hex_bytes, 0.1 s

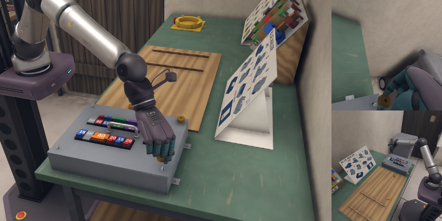R -5 550 597, 0 100 -1, 56 0 -83, 10, tips 16 29 124, 15 64 125, 7 46 63, -10 43 55, -22 42 51. Base. Camera 672, 0 56 83, 100 -1 0

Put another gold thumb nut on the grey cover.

80480681F80081B800FFF800800800800800800800800800800800800800800800800800800
